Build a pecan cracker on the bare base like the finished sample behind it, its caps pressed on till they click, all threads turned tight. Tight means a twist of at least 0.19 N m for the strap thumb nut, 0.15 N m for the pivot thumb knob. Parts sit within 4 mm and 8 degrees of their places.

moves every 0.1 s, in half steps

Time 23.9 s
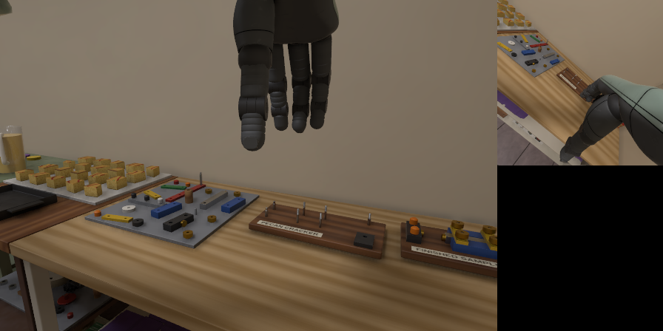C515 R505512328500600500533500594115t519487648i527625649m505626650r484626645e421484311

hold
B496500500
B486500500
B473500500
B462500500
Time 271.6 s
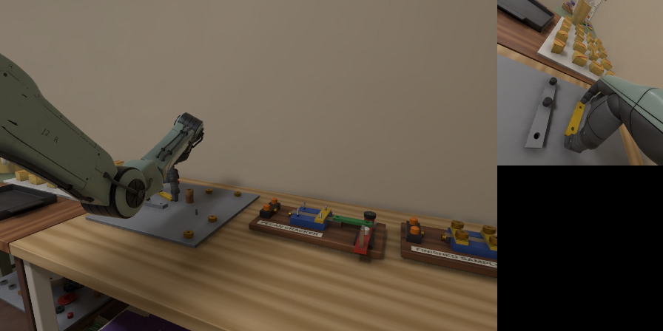C515 R431587489500600500431500573056t519505649i519607650m508553580r487550572e433552391

R501502499
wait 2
Rt500503500i500497500
Rt501500500i500499500
Rt500499500i500501500
hold
Rt500499500i500501500
Rt500499500i500502500
Rt500494500i500505500m500500501
Rt500491500i501508500m500499505r500499504
Rt500492500i501507500m500499506r500499506
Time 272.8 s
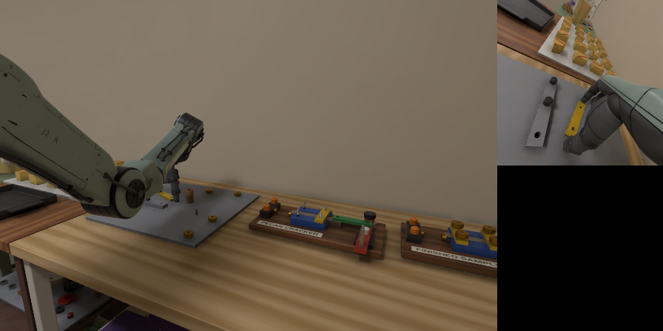C515 R431587489500600500431500572067t519498649i519614650m508553582r487549573e433552391

Rt500498500m500500506r500499506
Ri500499500m500500504
Rt500504501i500495501m500500503r500500502
Rt500506501i500493501m500500498r500501498
Rm500500496r500500496
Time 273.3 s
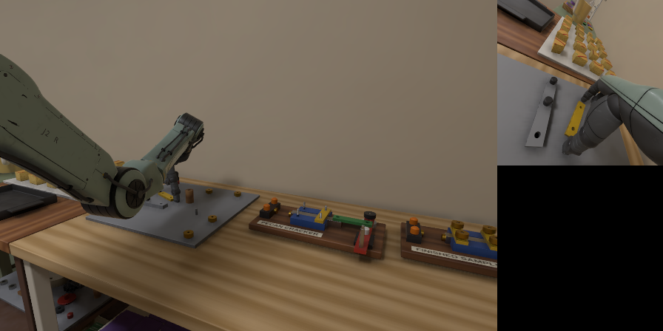C515 R431587489500600500431500573068t519497649i519615650m508552588r487548579e433552391

hold
R500498500t500503500i500498500m500500496r500500497
R500492500t500501500i500499500r500501497
R500484500i500501500r500501499
R500480500t500495499i500505499m500500507r500499506
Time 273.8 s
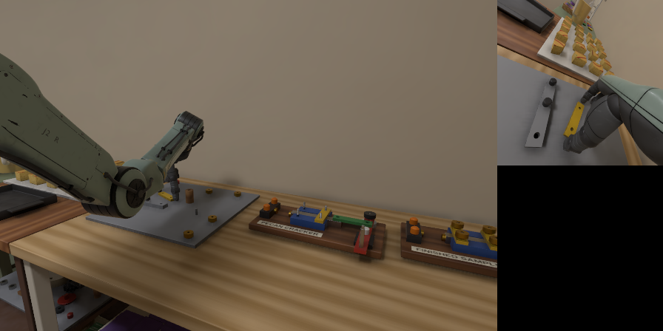C515 R431586489500600500431500572062t519501649i520611651m508553582r487549573e433552391

R500482500t500496499r500499507
hold
hold
hold
hold
R500498500
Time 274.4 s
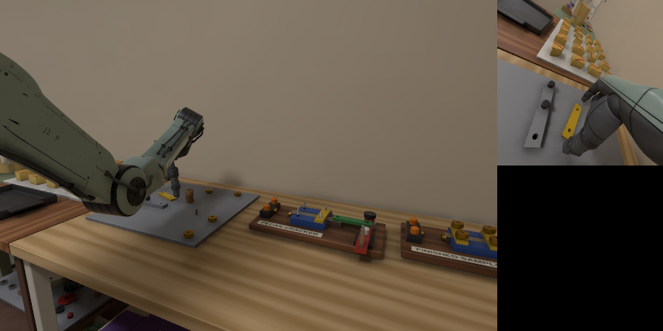C515 R431583489500600500431500572068t519497648i519615650m508553589r487548580e433551392

R500494500
hold
R500498500
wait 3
Rt500497500i500503500
Rt501495500i500505500
Rt501494500i500507499
Ri501502500
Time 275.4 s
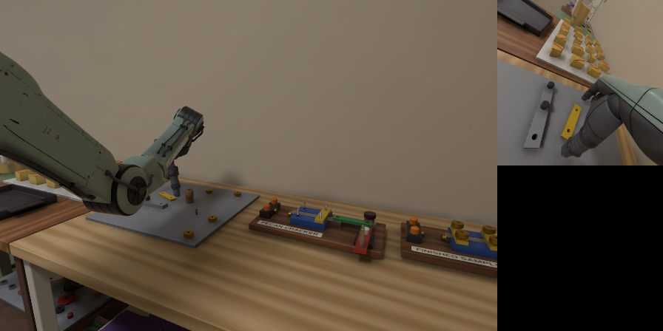C515 R431583489500600500431500573076t520492648i519621649m508553589r487548580e433551392

Rt500495499i500503499
hold
hold
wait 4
R500494500500504500500t500507501i500492501
R500486500500510500500t500510501i500489501
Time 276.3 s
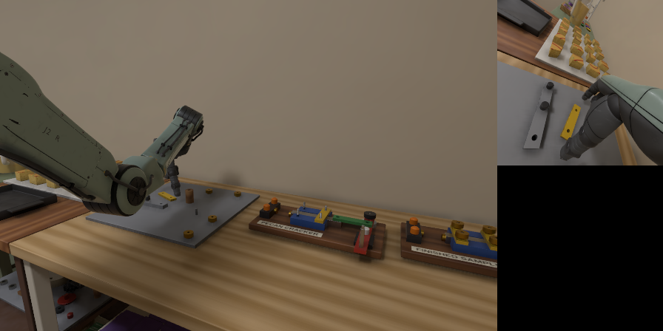C515 R431582489500600500433500574075t520492648i519618649m508553589r487548580e433551392

R500480500500522500500t500512501i500488501
R499476499500534500500t500511500i500490500
R499482499500546500500t500510500i500490500
R501490499500554500500t500510500i500489496
R501496499500558500500t500509495i500489490
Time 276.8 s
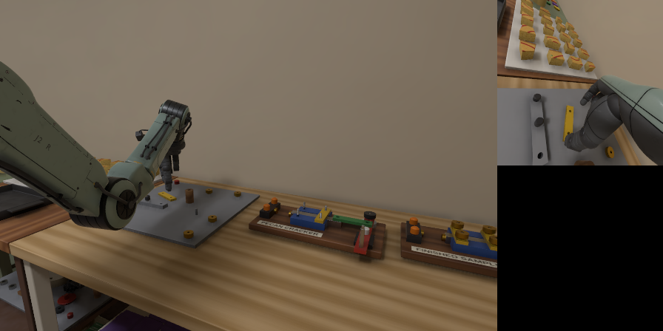C515 R431577489499600500468500595048t520509649i520599647m508553589r487548580e429557387

R500498500500558500500t500511488i501490485
R499500499499558499500t501510484i502492485
R499500499500558497500t501506487i502492491
R500502500501558499500t502506492i502491497
R500500500500558500500t501506496i500496500
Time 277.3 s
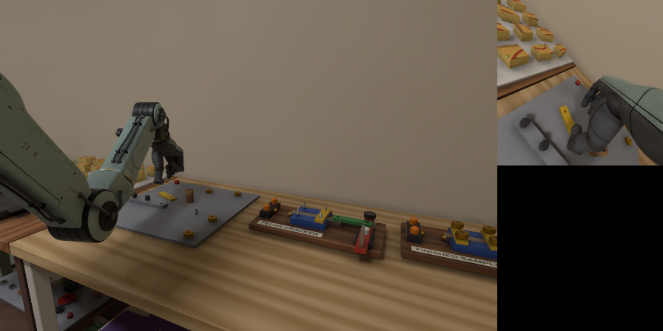C515 R431577489499600500523500597026t522523630i523584630m508553589r487548580e421561383

R500500500499558499500t501508498i501496500
R500500500499558499500t499498501i500499499
R499500499499554499500t499498501i500497499m500500497r500500497
R500500500500548497500t500502499i500499500m500500501r499500500
R500506500499536499500t501506499i500500501m500500501r500500501
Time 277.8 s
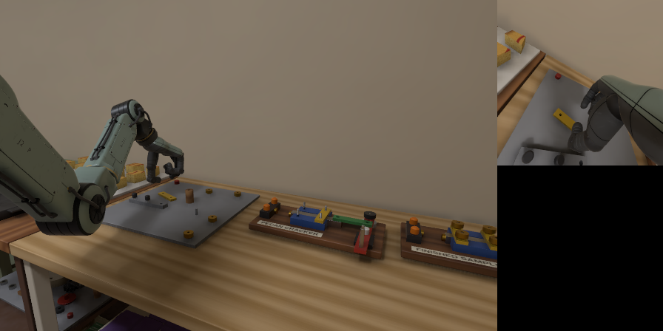C515 R432577489500600501565500576022t521526630i523581630m508553588r487548578e414560386

R499512499499522499500t501502499i500500501
R500522500500510500500t500502499i500497499m500500498r500500498
R500532500500504500500t500502500i500500499m500500501r500501500
R500536500t500502499i500499499m500500499r500500499
R500534500t500501500i500502501m500500501r500500501
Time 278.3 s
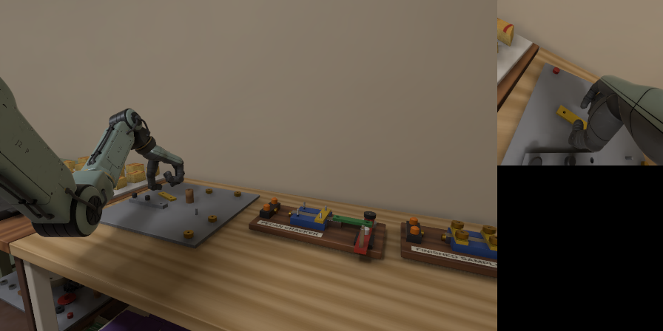C515 R431585489500600500573500568016t522531628i523580630m508553589r487549579e412560385

R500528500
R500518500
R500508500
hold
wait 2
R500506500
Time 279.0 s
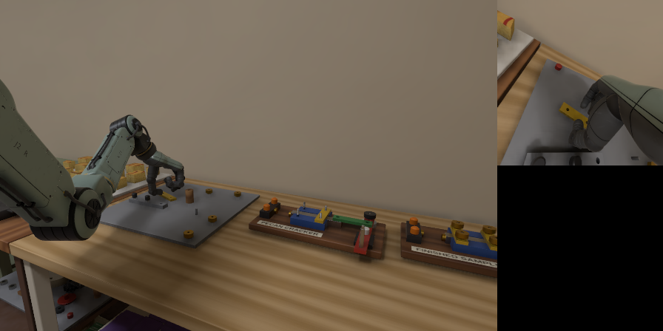C515 R432588489500600500573500568017t522531629i523582631m508552589r487549579e413561384

R500512500
R500514500
R500514500
R500512500
R501508499
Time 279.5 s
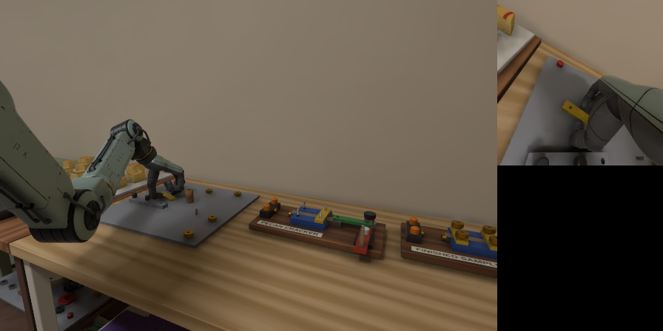C515 R431592489500600500573500568017t522531629i523582631m508552589r487549579e413562383

hold
R499502499
hold
R500502500
Rt500501500i500498500
Rt500505500i500495500
hold
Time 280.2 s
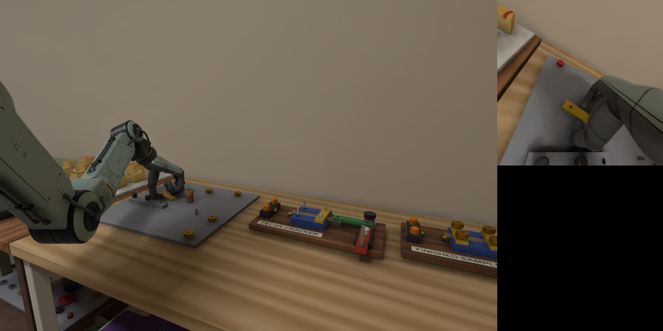C515 R432592489500600500573500568012t522534629i523578630m508552589r487549579e413562383

Ri500496500
Ri500496500
Rt500501500i501496500
Rt500502500i500499501
Rt500501499i500498499m500500499r500500499
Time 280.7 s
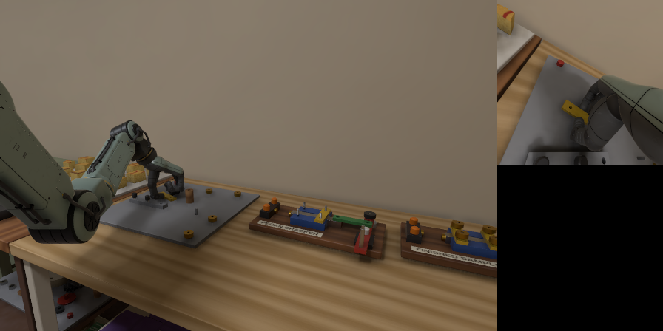C515 R432592489500600500573500568008t522537629i524575630m508552589r487549579e413562383

Rt501505497i501495497m500500496r500500497
Rt501508496i501491496r500500496
Ri501492497m500500496
Rt501509497i502491497m500500496r500500497
Rm500500496r500500497
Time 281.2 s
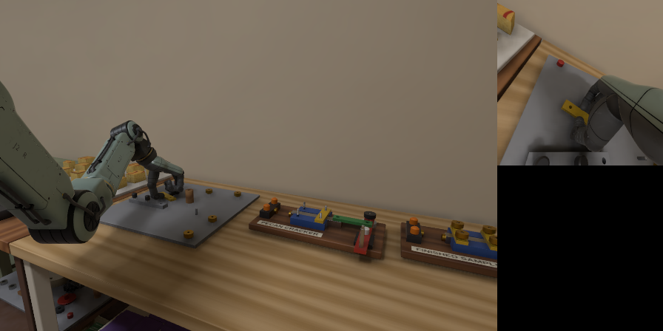C515 R432592489500600500573500568007t523537628i524573630m508553583r487549574e413562383

Rt501510496i502490496m500500496r500500497
Rm500500496r500501497
R500498500
R500490500m500500497r500501497
R504476498500502500500
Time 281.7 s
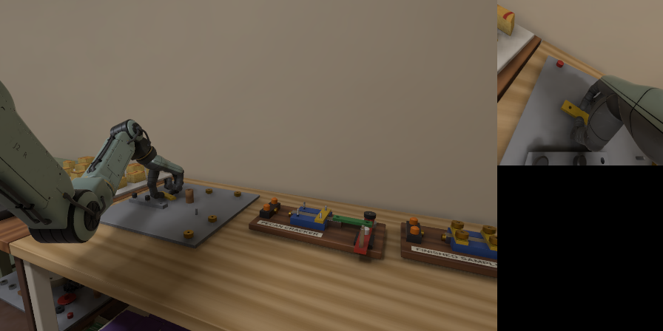C515 R432592488500600500573500568007t523537628i525573630m508553578r486550570e413562383

R518454492500506500500m500501498r500501497
R536442482500512500500
R558440472500520500500
R579446465499526501500
R591462459499530501500
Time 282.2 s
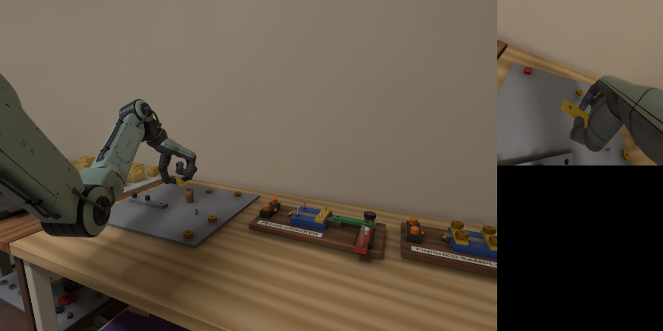C515 R446576481500600501584500555007t523537628i525573630m508554576r486551567e417560385

R596480456499534499500
R597494454499534499500
R600498454499534499500
R599502453499532499500
R599500453499532499500
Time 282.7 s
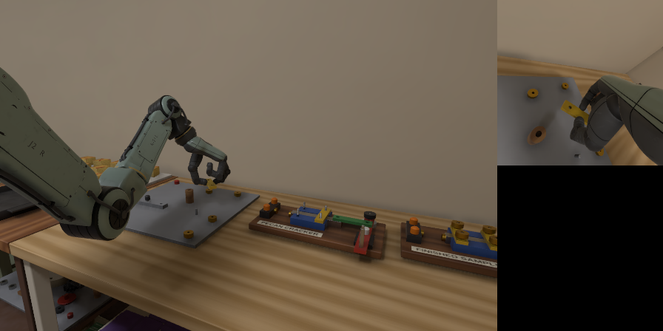C515 R471575470500600500596500529007t523537628i525573630m508554576r486551567e427560384

R597500454500534500500
R597500454500534500500
R597500454499532499500
R597500454499532499500
R597498454499534499500
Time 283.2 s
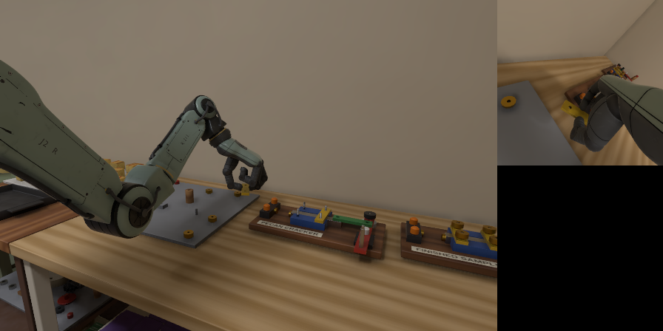C515 R498575457499600500600501497007t523537628i525573630m508554576r486551567e438558383

R597498454499534499500
R596500456499532499500
R596500456501532499500
R596500456501532499500
R588498459499530499500
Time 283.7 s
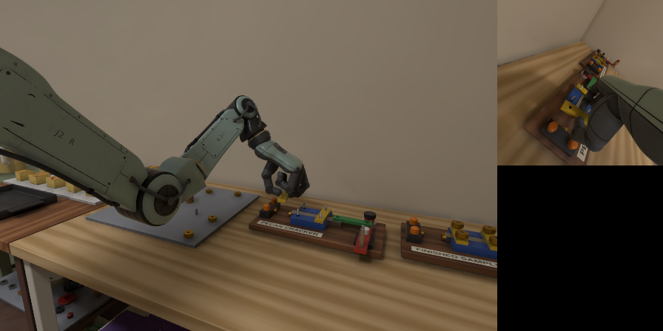C515 R527575442499600500593501463007t523537628i525573630m508554576r486551567e452551383

R565498468499522499500
R543502480500514497500
R521508489500508497500
R506510497
R500508500500500500500
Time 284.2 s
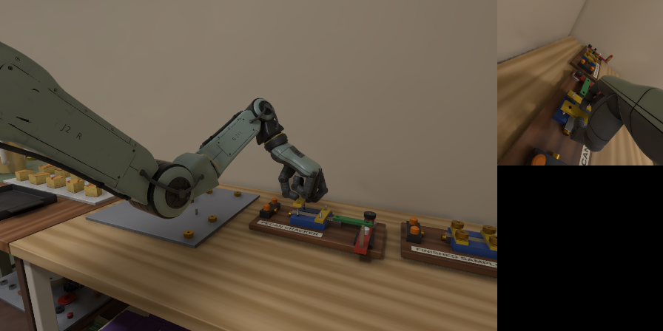C515 R535577438500600500589500454007t523537628i525573630m508554576r486551567e458548383

R500506500
R500504500
hold
hold
R499504501501502499500
R499508501
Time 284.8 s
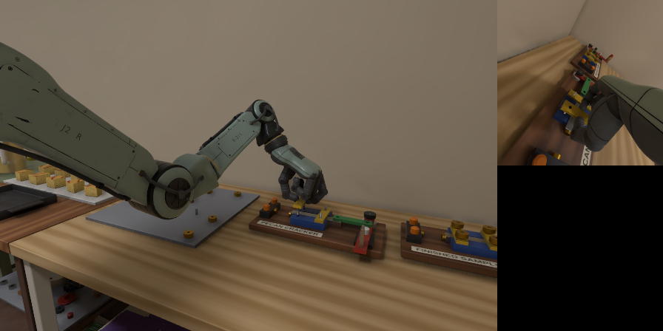C515 R536578438500600500589500454007t523537628i525573630m508554576r486551567e458548383

R499510499
R499510499501500499500
R500508500
R500504500
R500502500
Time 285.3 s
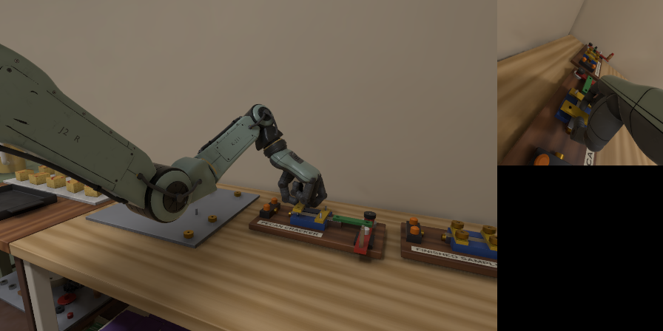C515 R535580438501600501589499453007t523537628i525573630m508554576r486551567e457549382

hold
hold
hold
R500504500
R500510500
R500516500t501509497i501490495r500501500
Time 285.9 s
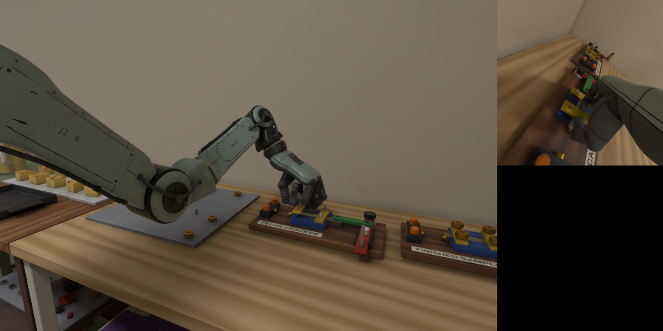C515 R535581438501600501588499453007t523537628i525573630m508554576r486551567e457550382

R500516500
R500512500
R500508500
hold
hold
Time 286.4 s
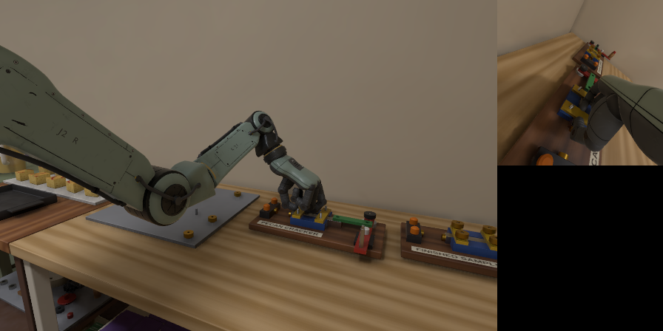C515 R535584438501600501588499453007t523537629i524573630m508554576r486552567e457550381

Rt501507497i501493496
Rt500502499i500497499
Rt500499500i500501500
hold
Rt500499500i500501500
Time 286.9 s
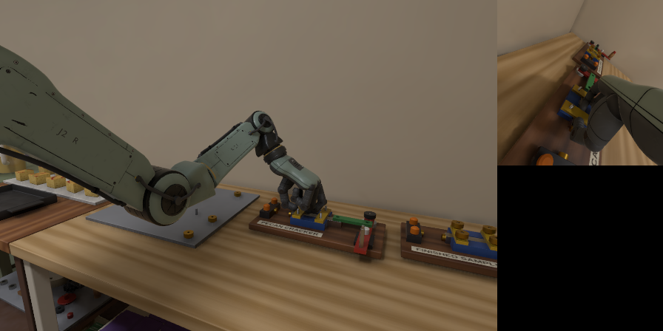C515 R535584438501600501589499453009t523536629i524574631m508554576r486552567e457550381

Rt500499500i500501500
Rt500496500i499503500
Rt500495500i499504499
Rt500497500i499504500m500499503r500499502
Rt500501500i500502500m500499507r500499506
Rm500499508r500499506
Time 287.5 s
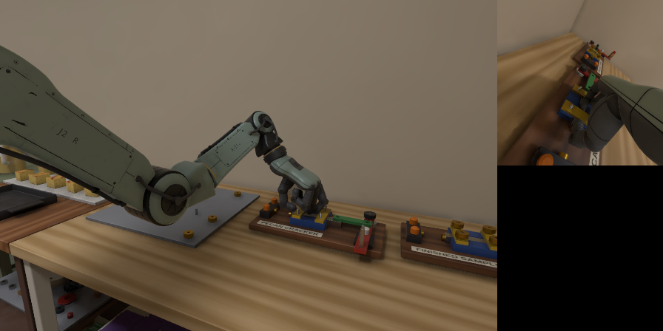C515 R535584438501600501588499453015t522532629i523579630m508553580r487551570e457550381

Rm500500506r500499506
Rr500499503
Rr500499502
hold
R500498500
R500486500
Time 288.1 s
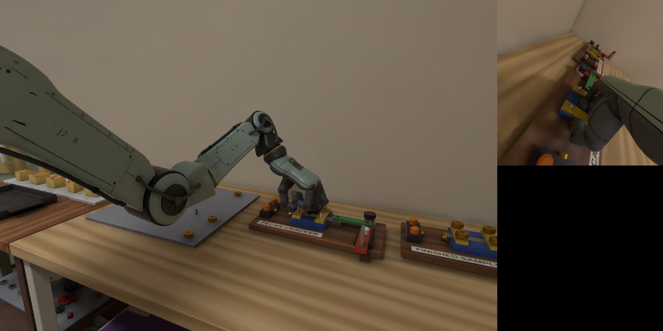C515 R535584438501600501588499453014t522533629i523579630m508553585r487549576e457550381

R500472500m500500501r500500501
R500464500m500500503r500500502
R500462500r500499503
R500468500m500500502
R500480500m500500501
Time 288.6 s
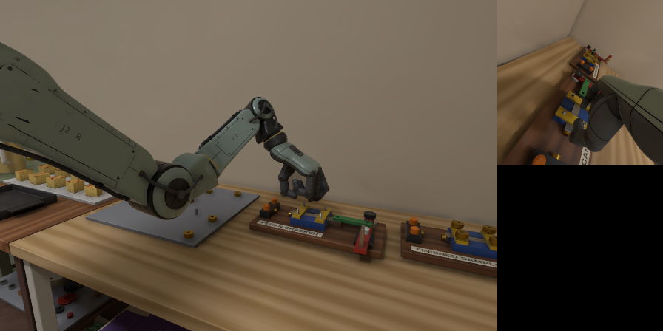C515 R535575438501600501589499453014t522533629i523579630m508552588r487548579e458548383

R499490499m500500501
R500496500
hold
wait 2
Rt500497505i498505507
Rt500485515i496519517
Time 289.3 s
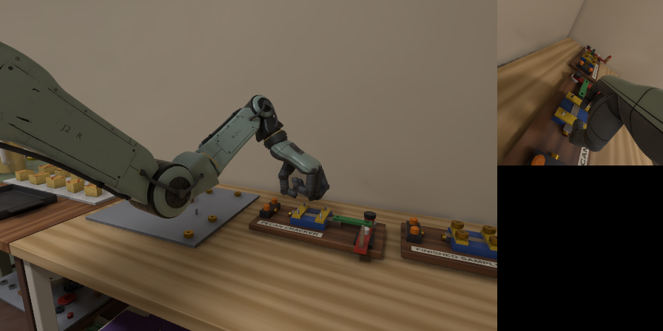C515 R535574438501600501588499453018t522531632i522583636m508552589r487548579e458548383

Rt501473519i497535517
Rt499462512i499533509
Rt499470504i501523501
Rt497483499i500510499
Rt498494499
